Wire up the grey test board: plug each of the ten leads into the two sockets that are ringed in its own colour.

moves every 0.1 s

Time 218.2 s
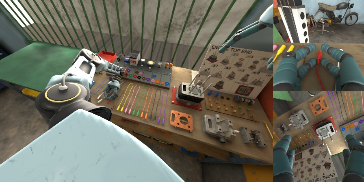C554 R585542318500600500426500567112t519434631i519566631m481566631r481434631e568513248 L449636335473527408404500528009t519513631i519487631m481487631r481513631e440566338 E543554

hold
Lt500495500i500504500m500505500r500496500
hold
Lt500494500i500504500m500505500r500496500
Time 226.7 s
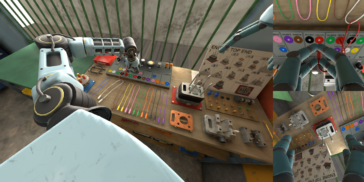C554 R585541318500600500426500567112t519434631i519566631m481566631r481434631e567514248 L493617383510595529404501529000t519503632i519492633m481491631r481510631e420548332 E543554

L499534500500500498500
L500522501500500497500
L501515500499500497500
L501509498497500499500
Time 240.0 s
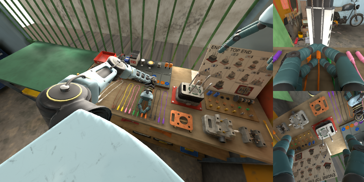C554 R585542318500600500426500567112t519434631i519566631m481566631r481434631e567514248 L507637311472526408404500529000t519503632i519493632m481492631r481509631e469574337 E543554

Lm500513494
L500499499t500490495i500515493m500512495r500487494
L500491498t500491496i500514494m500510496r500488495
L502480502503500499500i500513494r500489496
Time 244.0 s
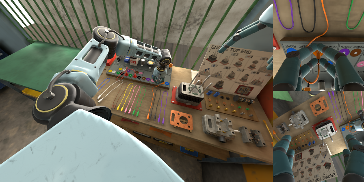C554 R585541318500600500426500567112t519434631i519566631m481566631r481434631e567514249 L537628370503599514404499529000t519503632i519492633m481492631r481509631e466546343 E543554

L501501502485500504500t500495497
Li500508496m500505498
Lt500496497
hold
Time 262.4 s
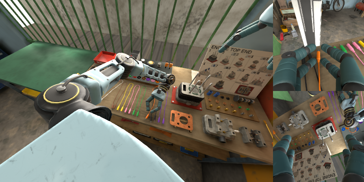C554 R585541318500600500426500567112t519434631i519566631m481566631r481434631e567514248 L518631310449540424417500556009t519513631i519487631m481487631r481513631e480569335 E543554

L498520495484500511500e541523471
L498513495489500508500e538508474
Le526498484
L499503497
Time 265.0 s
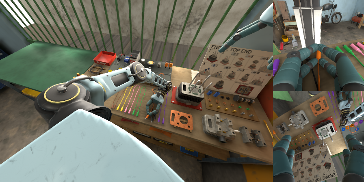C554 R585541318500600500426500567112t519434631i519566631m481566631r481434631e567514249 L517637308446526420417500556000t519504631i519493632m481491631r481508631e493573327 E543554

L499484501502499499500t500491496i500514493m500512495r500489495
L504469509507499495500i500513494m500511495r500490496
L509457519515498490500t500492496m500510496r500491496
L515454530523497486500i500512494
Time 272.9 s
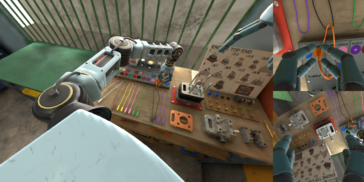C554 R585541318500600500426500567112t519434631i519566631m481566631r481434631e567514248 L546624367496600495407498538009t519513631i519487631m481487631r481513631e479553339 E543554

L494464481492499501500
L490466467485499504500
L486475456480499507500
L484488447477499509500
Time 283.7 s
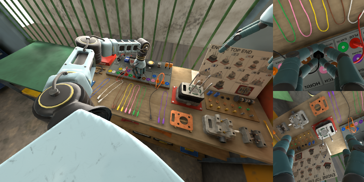C554 R585541318500600500426500567112t519434631i519566631m481566631r481434631e567514248 L500626381488599489420497560000t519505630i519494631m481492631r481509632e447553342 E543554

Lt500496498i500507497m500507496r500492496
Lt500503499i500499499m500500498r500499498
L500498498t500508500i500494500m500496499r500503499
Li500494500m500495500r500504499
Lr500503500
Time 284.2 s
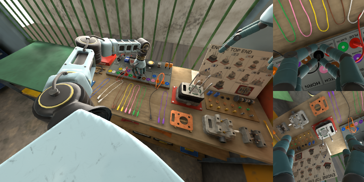C554 R585541318500600500426500567112t519434631i519566631m481566631r481434631e567514248 L500626381488599489420497560006t519511631i519489631m481489630r481512631e447553342 E543554

L500499499
L500498499m500499500
L500495499
L500488498
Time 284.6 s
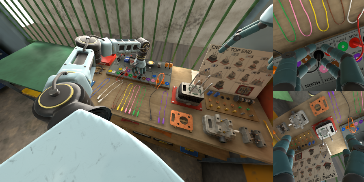C554 R585541318500600500426500567112t519434631i519566631m481566631r481434631e567514248 L500625382488599489420497560010t519513631i519487631m481487631r481513631e447553342 E543554

L500481496500499500500
L503470486496497501500
L507464474492494503500
L512469459487490505500
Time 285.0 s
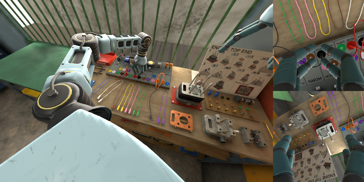C554 R585541318500600500426500567112t519434631i519566631m481566631r481434631e567514248 L501616377487598484418499557010t519513631i519487631m481487631r481513631e446550342 E543554

L515480449485488508500
L517492443483486509500
L517499441482486509500e516502503
L517503440481486509500e514505501
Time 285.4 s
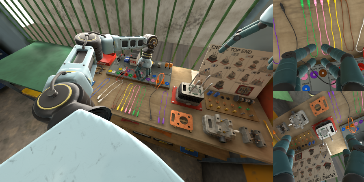C554 R585541318500600500426500567112t519434631i519566631m481566631r481434631e567514248 L506613358483592464410500544010t519513631i519487631m481487631r481513631e448550342 E543554

L517506440481486508500
L517509440481486507500
L517511440481485506500
L516513440480485506500
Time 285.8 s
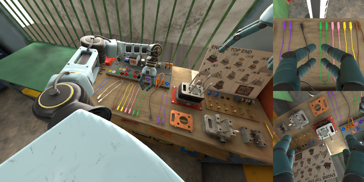C554 R585541318500600500426500567112t519434631i519566631m481566631r481434631e567514248 L512615338483580443404500529010t519513631i519487631m481487631r481513631e451553342 E543554

L516515440480485505500
L516517441480486504500
L515518443481486503500
L513517449482487502500
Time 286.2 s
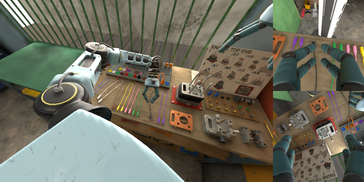C554 R585541318500600500426500567112t519434631i519566631m481566631r481434631e567514248 L517620321489567426401500515010t519513631i519487631m481487631r481513631e453559342 E543554

L510514458485489501500
L507509473
L504505485495496500500
hold
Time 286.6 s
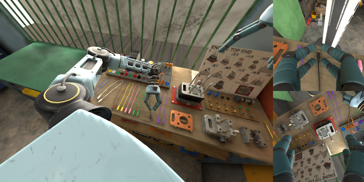C554 R585541318500600500426500567112t519434631i519566631m481566631r481434631e567514248 L520623310495556417400500506010t519513631i519487631m481487631r481513631e453564341 E543554

hold
L500499499
hold
L499507498497501500500
L499522496490502501500
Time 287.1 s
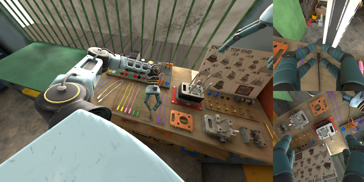C554 R585541318500600500426500567112t519434631i519566631m481566631r481434631e567514249 L520625310496554416400500505010t519513631i519487631m481487631r481513631e453564341 E543554

L499532494483503501500
L500533494478502502500
L500527495479501501500
L500519495483500501500
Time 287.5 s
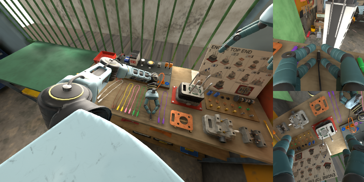C554 R585541318500600500426500567112t519434631i519566631m481566631r481434631e567514248 L520635309493532406400500508010t519513631i519487631m481487631r481513631e462575337 E543554

L499511496489500500500
hold
hold
hold
Lt500496500i500504500m500504500r500495500
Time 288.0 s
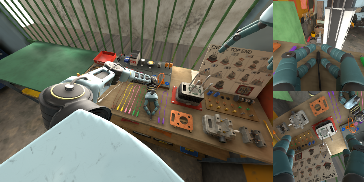C554 R585541318500600500426500567112t519434631i519566631m481566631r481434631e567514248 L519637308493525404400501507010t519513631i519487631m481487631r481513631e465579335 E543554

hold
Lt500496500i500504500m500504500r500495500
Lt500495500i500505500m500504500r500495500
Lm500499500r500500499
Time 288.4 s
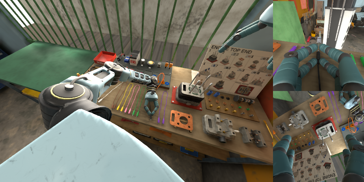C554 R585541318500600500426500567112t519434631i519566631m481566631r481434631e567514248 L519637308493526404400501507001t519509631i519491631m481490631r481510631e465579335 E543554

Lt500498500m500501499r500498499
L500500498t500498498i500504497m500506497r500493497
L500502498t500495497i500509495m500512495r500488495
Li500507496m500510496r500490496
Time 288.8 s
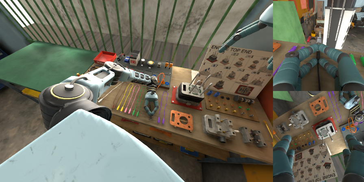C554 R585541318500600500426500567112t519434631i519566631m481566631r481434631e567514248 L520637308493526404400501507000t519506630i519494630m481490631r481508631e465579335 E543554

L500502499t500499499i500503499m500505498r500495498
hold
hold
hold
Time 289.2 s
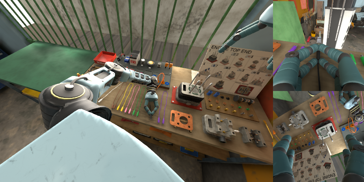C554 R585541318500600500426500567112t519434631i519566631m481566631r481434631e567514249 L520637308493525404400501508000t519507630i519494630m481490631r481509631e466579335 E543554

L500500499t500498500
L500498499
L500492499
L498485500502500500500t500498499
L492472510507501500500
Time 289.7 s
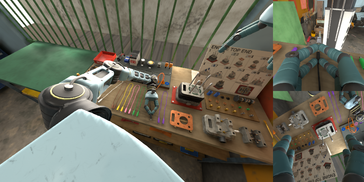C554 R585541318500600500426500567112t519434631i519566631m481566631r481434631e567514248 L520635308493526404400500508000t519507631i519493630m481490631r481509631e464578336 E543554

L483462522514502499500
L475460535521503498500
L469464542525503498500
L466470546528504497500
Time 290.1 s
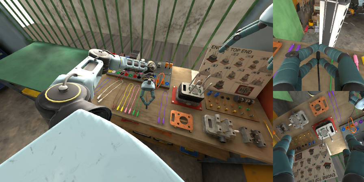C554 R585541318500600500426500567112t519434631i519566631m481566631r481434631e567514248 L511622320491549413401500510000t519507630i519493630m481490631r481509631e453566340 E543554

L466474548529504497500
L466476549529505496500
L465478549529505496500
L464479550529505496500
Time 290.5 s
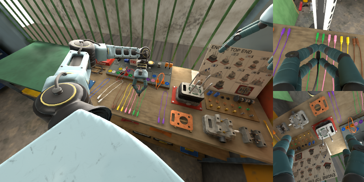C554 R585541318500600500426500567112t519434631i519566631m481566631r481434631e567514248 L500615337491575435401501515000t519507630i519493630m481490631r481509631e440556340 E543554

L464482550530504496500
L464485551530504495500
L463488551530504495500
L463491551530505495500
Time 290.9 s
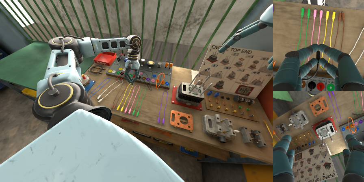C554 R585541318500600500426500567112t519434631i519566631m481566631r481434631e567514248 L489611353493592460402501519000t519507630i519493630m481490631r481509631e427551336 E543554

L463494551530505495500
L464497551530505494500
L463500552530504494500
L463501552530504493500
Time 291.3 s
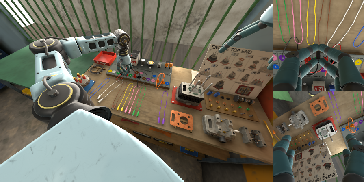C554 R585541318500600500426500567112t519434631i519566631m481566631r481434631e567514248 L476610374500600498403501525000t519507630i519493630m481490631r481509631e416550329 E543554

L464502551529504493500
L468502546526504493500
L474502538522503495500
L483502523514502497500
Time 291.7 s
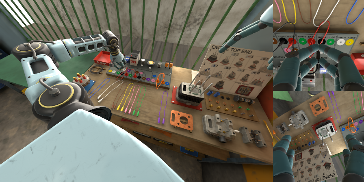C554 R586541318500600500426500567112t519434631i519566631m481566631r481434631e568514248 L466611390508596525404501529000t519507630i519493630m481490631r481509631e408549322 E543554

L492501511
hold
hold
hold
hold
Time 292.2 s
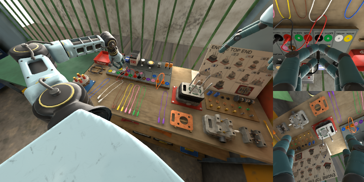C554 R586541318500600500426500567112t519434631i519566631m481566631r481434631e568514248 L465612392509595529404500529000t519507630i519493630m481490631r481509631e407549321 E543554

L495521498502500499500
L492541498504500498500
L492545498
L495533498502500498500
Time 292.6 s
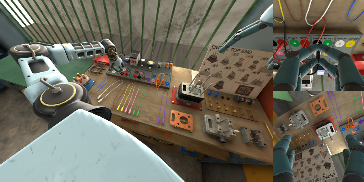C554 R585541318500600500426500567112t519434631i519566631m481566631r481434631e568514248 L463622392510594531404500529000t519507630i519493630m481490631r481509631e406550320 E543554

L498519498500500498500
L499512499500500498500
L500507499
L500504499
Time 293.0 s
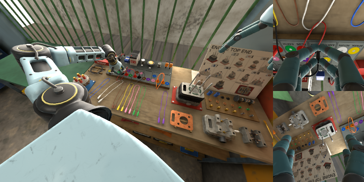C554 R586541318500600500426500567112t519434631i519566631m481566631r481434631e568514248 L462627392512594532404502529000t519507630i519493630m481490631r481509631e406550321 E543554

L500502498
hold
hold
hold
L501499499
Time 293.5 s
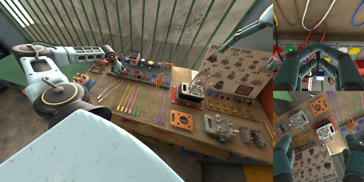C554 R585541318500600500426500567112t519434631i519566631m481566631r481434631e568514249 L462628392512594532404503529000t519507630i519493630m481490630r481508631e406550321 E543554

L502498498
L505498495
L509498492
L513499489
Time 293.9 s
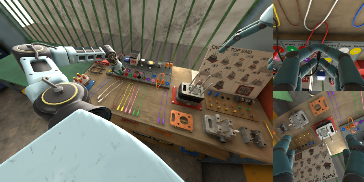C554 R586541318500600500426500567112t519434631i519566631m481566631r481434631e568514248 L464627391512594532404503529000t519507630i519493630m481490631r481508631e407550321 E543554

L515499488t500497498i500505497m500508497r500492497
L517499487
L515498488t500497499i500505498
L510497492
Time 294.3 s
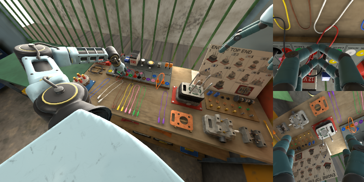C554 R586541318500600500426500567112t519434631i519566631m481566631r481434631e568514248 L469627387512594532404502529000t519506630i519494630m481493630r481505630e407550322 E543554

L502493497
L493478505499500502500t500498501i500502501m500502501r500499501
L487463511499500503500
L486457513498500503500m500503501
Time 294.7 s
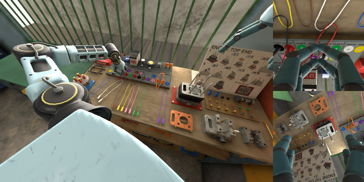C554 R585541318500600500426500567112t519434631i519566631m481566631r481434631e568514248 L469623387511594531404502529000t519506631i519493631m481493631r481506631e407550321 E543554

L488461512498500502500t500497498i500505498m500504498r500496498
L492475507t500495498i500507497m500506497r500493497
L496487503
Lm500505498
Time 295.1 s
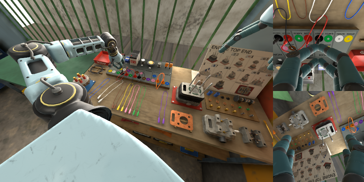C554 R586541318500600500426500567112t519434631i519566631m481566631r481434631e568514248 L465612391509595529404500529000t519506631i519493632m481493631r481506631e406549321 E543554

L500498499r500494498
Lt500496498
Lt500497498i500506497r500495498
L492506496502500499500
L476518493506500498500
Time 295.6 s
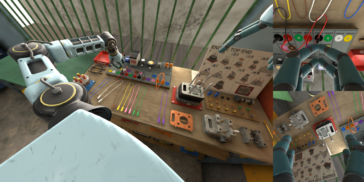C554 R586541318500600500426500567112t519434631i519566631m481566631r481434631e568514248 L464612391509595530404500529000t519506631i519494631m481493631r481506631e406549320 E543554

L465533491509500497500m500504498
L465545491508500498500i500505498
L474549494506500498500t500497499
L485546497
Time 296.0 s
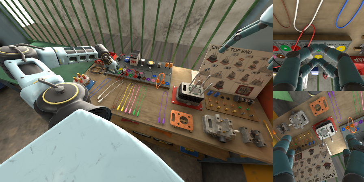C554 R585541318500600500426500567112t519434631i519566631m481566631r481434631e568514249 L455623390511592537404500529000t519506631i519494631m481493631r481506631e401548314 E543554

L493536499
L497523499r500496498
L502512498i500504498
L506504496t500497499
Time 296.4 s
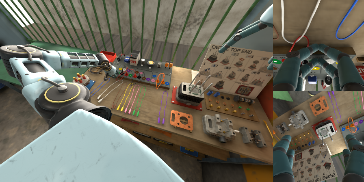C554 R586541318500600500426500567112t519434631i519566631m481566631r481434631e568514248 L452635389512591539404500529000t519506631i519494631m481493631r481506631e402548315 E543554

L514502494m500504498
L521501492t500498499
L527501492t500497498i500505498
L530501491t500490495i500516492m500514493r500485492
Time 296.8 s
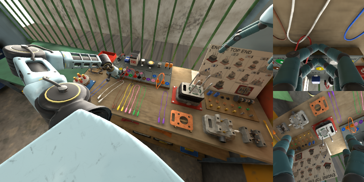C554 R586541318500600500426500567112t519434631i519566631m481566631r481434631e568514249 L457635388512591539404500529000t519506631i519493631m481493631r481506631e404549318 E543554

L530501490t500483490i500526484m500525485r500474484
L529501490t500480488i500530479m500529481r500470480
L524500491i500529480
L516500494
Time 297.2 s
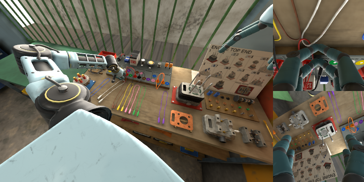C554 R586541318500600500426500567112t519434631i519566631m481566631r481434631e568514249 L466635386512591539404500529000t519505630i519495631m481495630r481505630e406550321 E543554

L508493496498500501500t500483491i500526483m500525484r500474484
L501482497495500502500t500494496i500513492m500511493r500488493
L497471497492500503500t500507500i500495499m500495499r500506499
L494465497490500503500t500512501i500488500m500489501r500512501
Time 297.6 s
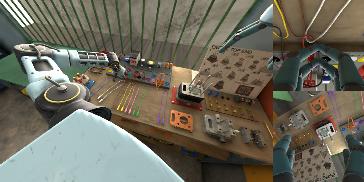C554 R585541318500600500426500567112t519434631i519566631m481566631r481434631e567514248 L468631384510593535404500529000t519507630i519494630m481493630r481506630e406550321 E543554

L495466502489500503500i500489501
L498471512487500504500
L502478520486500504500m500496501
L505485522487500504500
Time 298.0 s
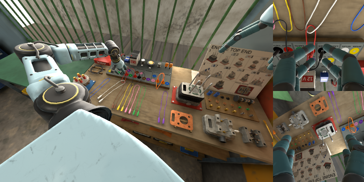C554 R586541318500600500426500567112t519434631i519566631m481566631r481434631e568514249 L466622386507597524404500529016t519517631i519484631m481484631r481516631e409550324 E543554

L505490517491500503500
L503494509
hold
L500498499500500500500
